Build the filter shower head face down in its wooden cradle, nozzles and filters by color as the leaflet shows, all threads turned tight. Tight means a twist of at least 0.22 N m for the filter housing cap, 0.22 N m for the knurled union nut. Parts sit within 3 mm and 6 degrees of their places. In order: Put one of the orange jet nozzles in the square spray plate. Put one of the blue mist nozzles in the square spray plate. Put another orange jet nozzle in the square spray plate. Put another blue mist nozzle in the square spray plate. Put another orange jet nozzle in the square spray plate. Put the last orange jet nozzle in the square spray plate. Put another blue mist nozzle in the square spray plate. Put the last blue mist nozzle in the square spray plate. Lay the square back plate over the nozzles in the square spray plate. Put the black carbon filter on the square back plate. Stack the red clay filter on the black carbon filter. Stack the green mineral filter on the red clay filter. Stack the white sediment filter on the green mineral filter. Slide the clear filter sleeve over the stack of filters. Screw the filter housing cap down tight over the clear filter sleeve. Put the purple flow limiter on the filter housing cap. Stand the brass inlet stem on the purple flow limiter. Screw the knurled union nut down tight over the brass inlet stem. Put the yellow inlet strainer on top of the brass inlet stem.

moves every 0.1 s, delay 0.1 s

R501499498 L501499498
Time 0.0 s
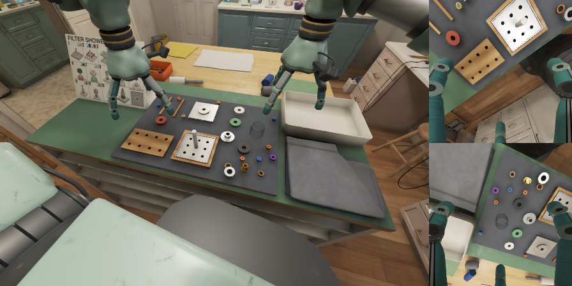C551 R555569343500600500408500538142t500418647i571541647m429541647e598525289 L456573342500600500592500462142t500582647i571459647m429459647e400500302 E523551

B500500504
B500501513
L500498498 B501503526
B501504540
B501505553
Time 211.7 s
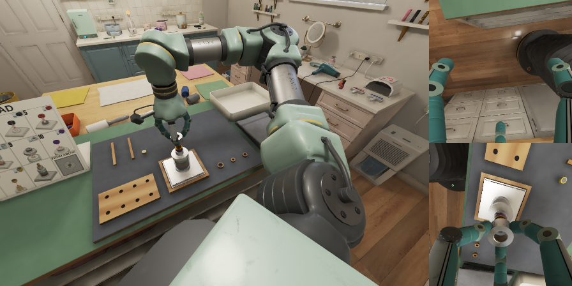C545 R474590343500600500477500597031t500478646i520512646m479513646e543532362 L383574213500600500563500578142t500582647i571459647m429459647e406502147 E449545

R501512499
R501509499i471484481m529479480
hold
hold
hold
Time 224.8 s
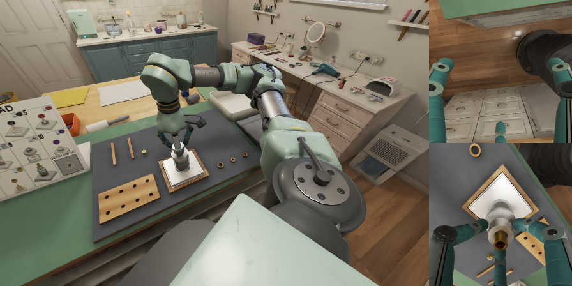C545 R474600343500600500438500422043t500471647i526514646m474514647e540554364 L383574213500600500563500578142t500582647i571459647m429459647e406502147 E449545

R501498499500431500500
R501499499500431500500
R501499499500432500500
R501499500500432500500
R501498500500431500500
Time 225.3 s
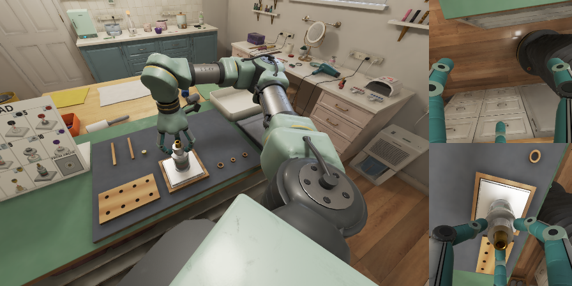C545 R474600343500600500529500404045t500470647i527515646m474515647e541549364 L383574213500600500563500578142t500582647i571459647m429459647e406502147 E449545

R501498500500431500500
R501498499500431500500
R501499499500431500500
R501499499500431500500
R501499499500431501500
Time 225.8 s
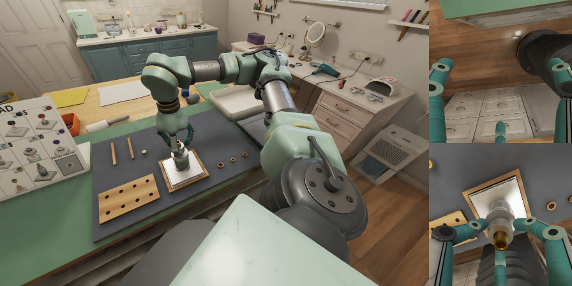C545 R474600343500600500596500470045t500470647i527515646m474515647e541545364 L383574213500600500563500578142t500582647i571459647m429459647e406502147 E449545

R501498499499432500500
R501498499499432500500
R501498500500431500500
R501499500500431501500
R501499500500431500500
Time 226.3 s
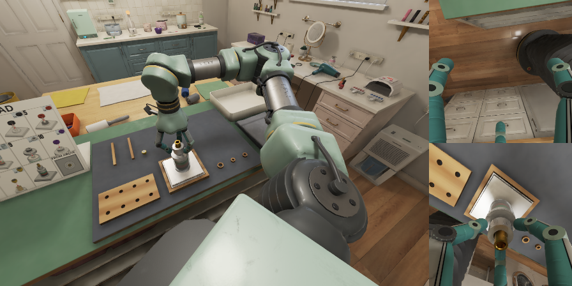C545 R474600343500600500578500562045t500470647i527515646m474515647e542541363 L383574213500600500563500578142t500582647i571459647m429459647e406502147 E449545

R501499499500431500500
R501498499500431500500
R501499499500431500500e498489498
R501498499500431500500
R501499499500431500500
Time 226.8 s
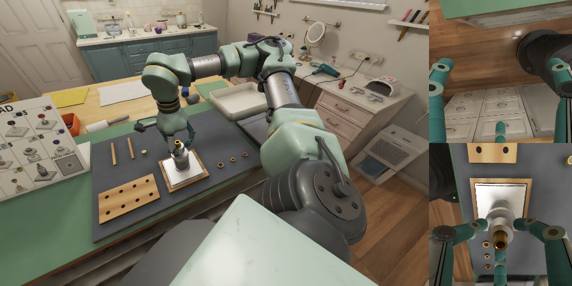C545 R474600343500600500492500600045t500470647i527515646m474515647e542538363 L383574213500600500563500578142t500582647i571459647m429459647e406502147 E449545

R501498499500435500500
R501499500500453500500
R501499500500474500500
hold
hold
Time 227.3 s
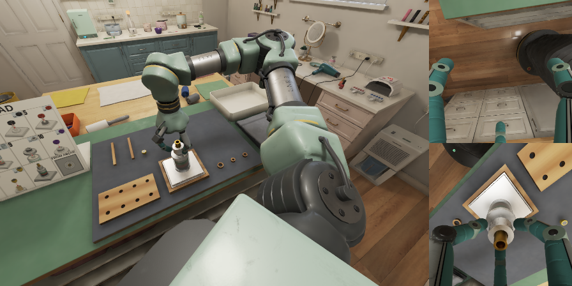C545 R475600343500600500424500565045t500470647i527515646m474515647e542535362 L383574213500600500563500578142t500582647i571459647m429459647e406501147 E449545

hold
hold
R501498499500501500500t500505500i496498500m505497500
hold
R501498499500502500500t500505500i496498500m505497500
R500499499500505500500t500505500i496498500m505497500
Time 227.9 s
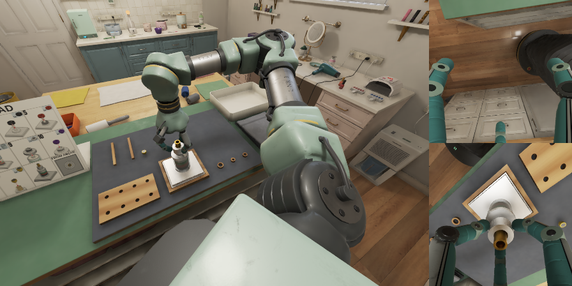C545 R475600343500600500423500564037t500474647i524514646m477513647e542535362 L383574213500600500563500578142t500582647i571459647m429459647e406501147 E449545

R501499499500517500500t500505500i496498500m503499500
R501499499500532500500t500503499i496498499m505497498
R501499499500549500500t500508496i489494495m512493494
R501500499500560500500t500514494i482490491m519488490
R501499499500567500500t500510496i486493494m514491493
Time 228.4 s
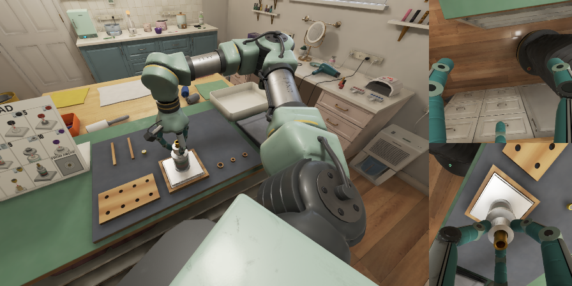C545 R474600343500600500452500588033t500476646i522512646m479512647e542536362 L383574213500600500563500578142t500582647i571459647m429459647e406501147 E449545

R501499499500569500500t500510496i487494494
R501499499500570500500
R501498499500571500500t500512495i485493493m515490492e498506501
R501498499501571500500t500513494i484491492m517489491
R501498499501571500500t500515494i482490491m518488490
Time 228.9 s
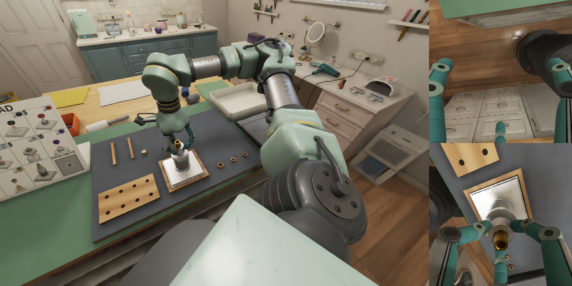C545 R475600343500600499546500589032t500476646i522512646m480512646e542540363 L383574213500600500563500578142t500582647i571459647m429459647e406501147 E449545

R501499499501570500500
R501498499500570500500
R500498499500570500500
R501498499500571500500
R501499499500571500500
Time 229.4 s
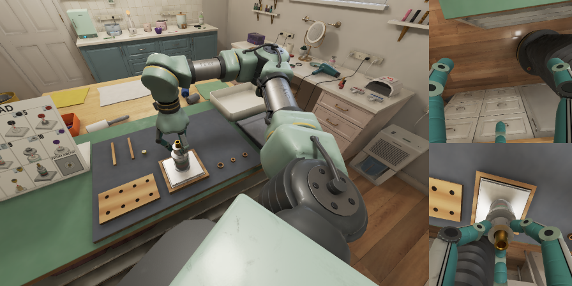C545 R474600343500600500599500510032t500476646i522512646m480512646e542543364 L383574213500600500563500578142t500582647i571459647m429459647e406502147 E449545

R501498499500571500500
R501498499500570500500
R501498499500570500500
R501498499500570500500
R501498499500570500500
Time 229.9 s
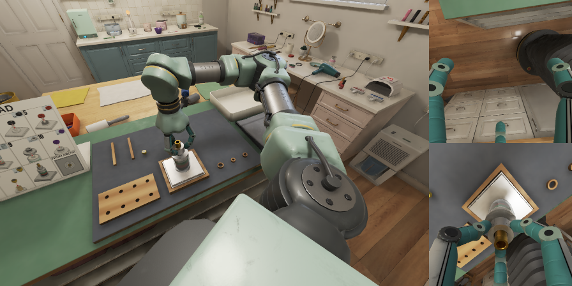C545 R474600343500600500563500422032t500476646i522512646m480511646e542547364 L383574213500600500563500578142t500582647i571459647m429459647e406502147 E449545

R501498499500570500500
R501498499500570500500
R501498499500571500500e495508500
R501498499500571500500
R501498499500571500500
